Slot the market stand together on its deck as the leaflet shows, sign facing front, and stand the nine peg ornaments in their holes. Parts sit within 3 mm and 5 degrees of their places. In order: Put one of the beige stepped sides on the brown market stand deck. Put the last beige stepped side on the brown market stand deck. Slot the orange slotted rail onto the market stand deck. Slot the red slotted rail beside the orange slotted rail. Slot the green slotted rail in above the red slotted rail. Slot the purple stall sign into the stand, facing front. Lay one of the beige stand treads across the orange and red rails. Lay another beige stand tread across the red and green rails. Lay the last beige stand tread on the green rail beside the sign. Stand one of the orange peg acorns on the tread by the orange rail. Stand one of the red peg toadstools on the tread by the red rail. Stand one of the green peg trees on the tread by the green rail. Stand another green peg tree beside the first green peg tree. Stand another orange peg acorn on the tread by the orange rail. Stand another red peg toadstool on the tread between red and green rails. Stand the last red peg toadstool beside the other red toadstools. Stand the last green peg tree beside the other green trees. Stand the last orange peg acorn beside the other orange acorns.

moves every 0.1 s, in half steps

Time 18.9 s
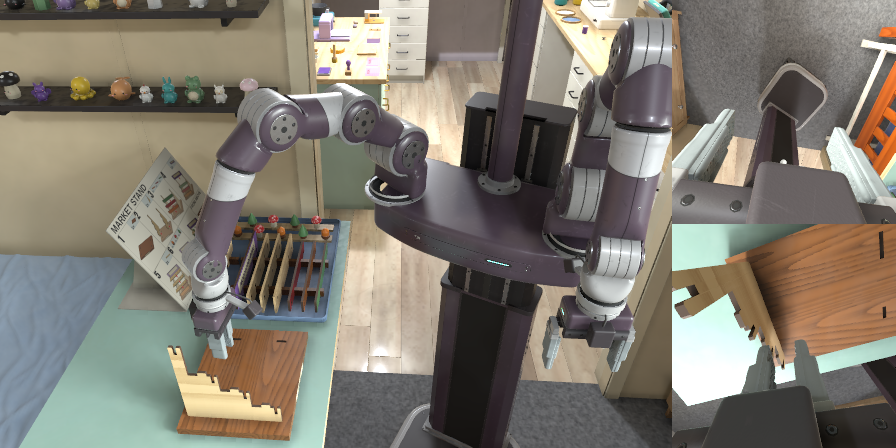C537 R437719443500600499523501597023e470606465 L596691406500600500400500507094e603571433

R478482596501536498503e478466554 Le499498504
R477498600503538499500
R477506600503538499500
R479508600502538501500
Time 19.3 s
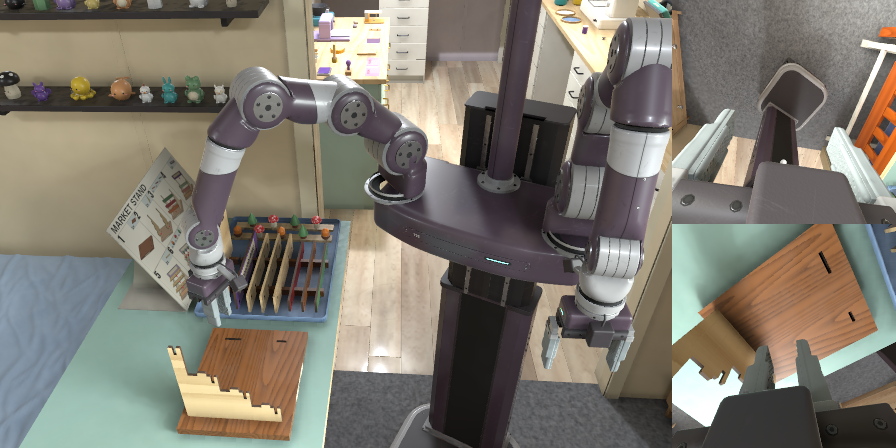C537 R432718464501600499549500587026e465601478 L596691406500600500400500507094e603571433

R479506600502538501503
R479508599500536500500
R480510603500538500500
R479508600502538501500
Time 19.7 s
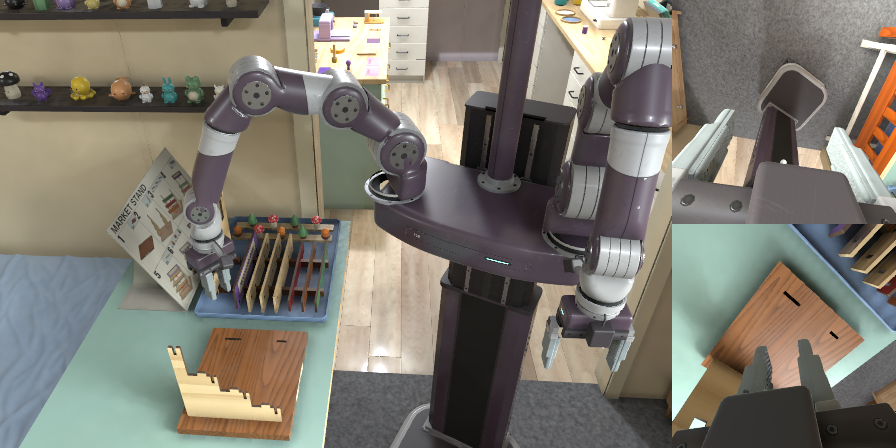C537 R427719485501600498571501570029e461601491 L596691406500600500400500507094e603571433

R479508600502538501504
R479508600502538501500
R479508600502538501500
R478508602502538501500
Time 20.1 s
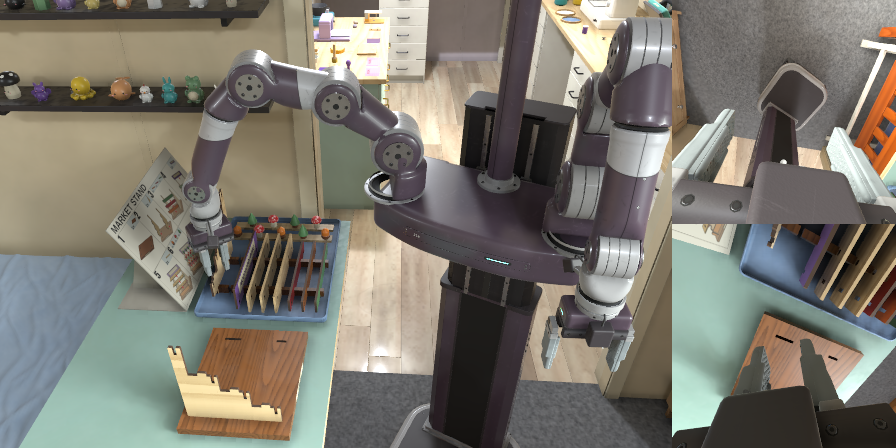C537 R422721506501600498588500547033e458603505 L596691406500600500400500507094e603571433

R479508600502538501504
R479506600502538501500
R479508600502538501500
R479508600502538501500
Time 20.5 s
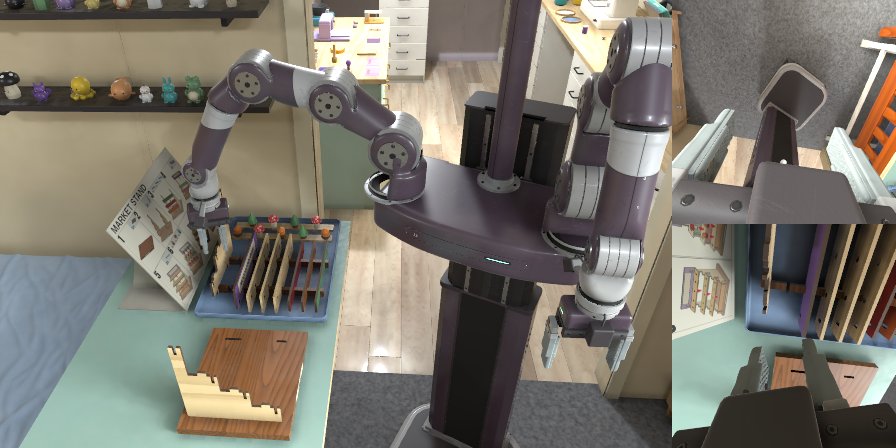C537 R417722527501600498598500521037e457607519 L596691406500600500400500507094e603571433

R479508600502538501503
R481506595502534501500
R484506585502532501500
R487504563502524501500
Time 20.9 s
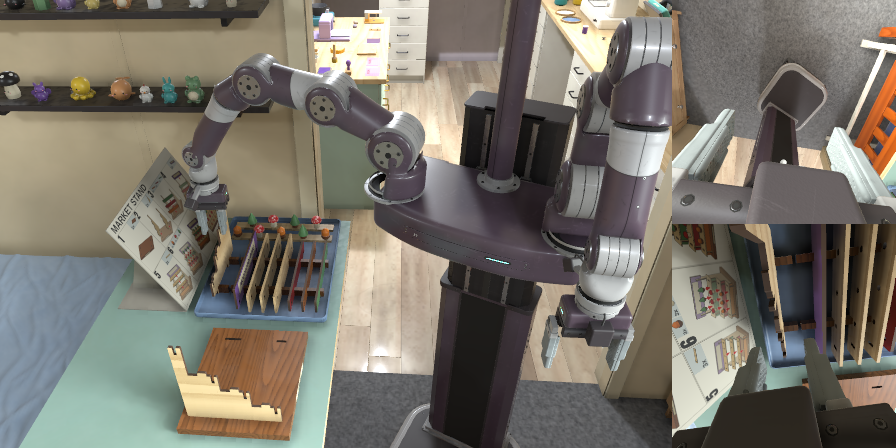C537 R412723546501600498600499496040e456614531 L596691407500600500400500507094e603571433

R493504540502514501500
R498504518502508501500
hold
R502500501
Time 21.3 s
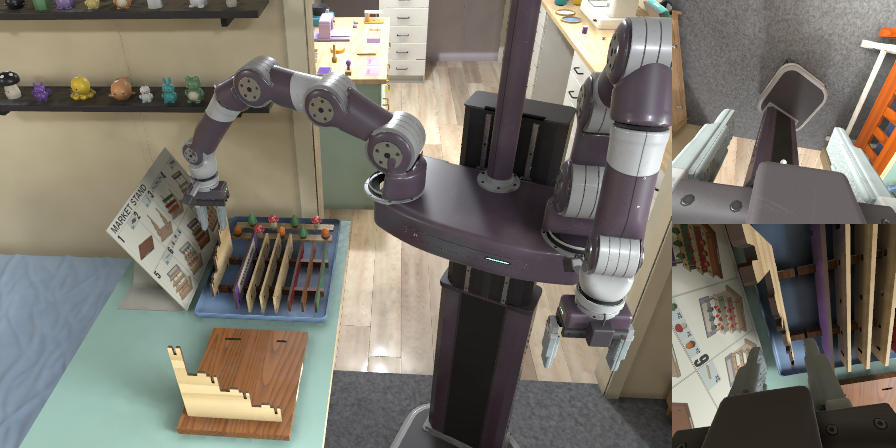C537 R411724550501600499600499491040e456616534 L596691406500600500400500507094e603571433

hold
R502504501500500500490
R503520499
R501536498499500502490
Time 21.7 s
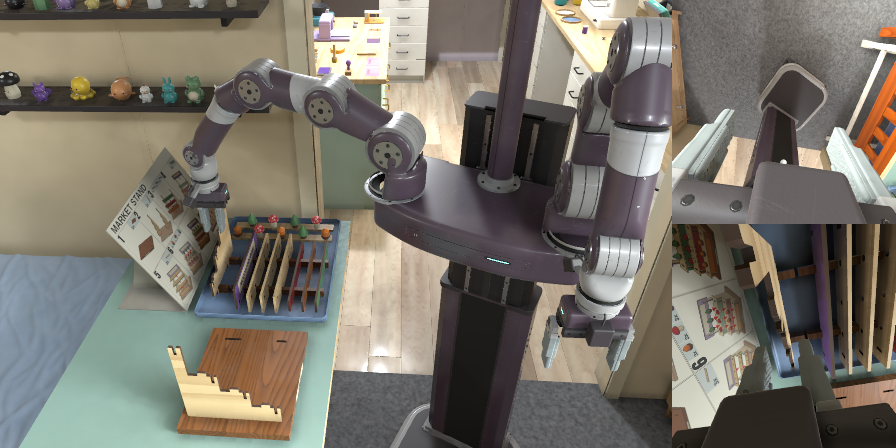C537 R411726550501600499600499491020e456617534 L596691406500600500400500507094e603571433

R501554498
R501566498
R500564500
R502554501
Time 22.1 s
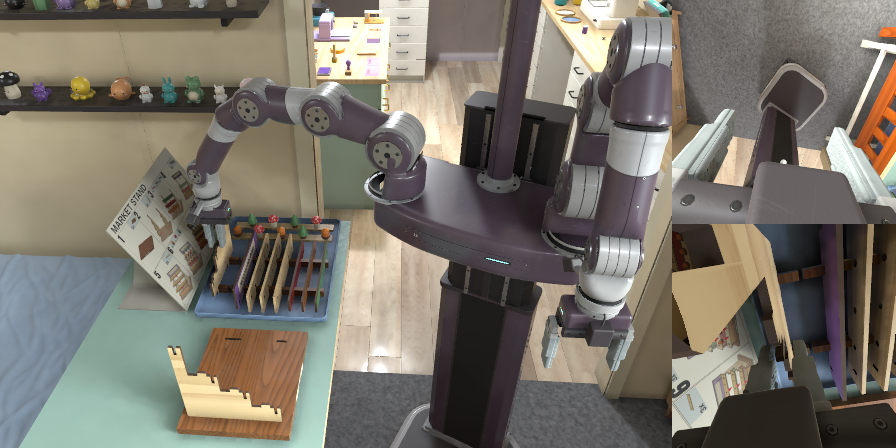C537 R411738550500600498600499491020e454628535 L596691406500600500400500507094e603571433

R502536501
R503522499
R503512499
hold
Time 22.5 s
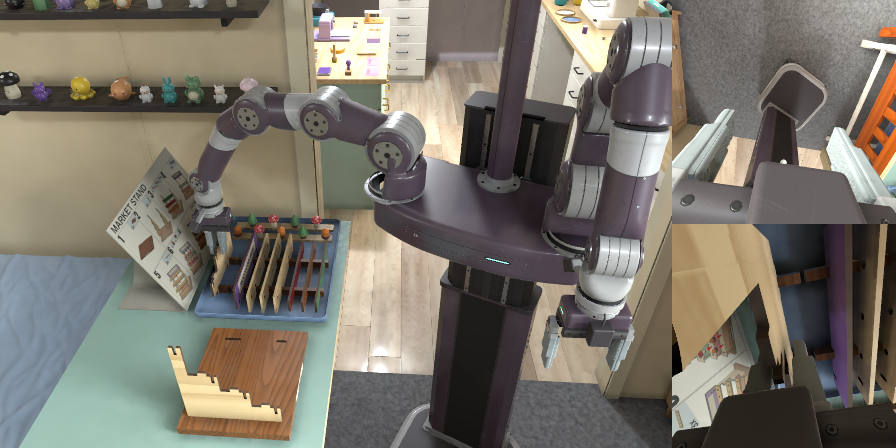C537 R411744550500600499600500491020e453633535 L596691406500600500400500507094e603571433

hold
hold
R502500501500500500480
hold
hold
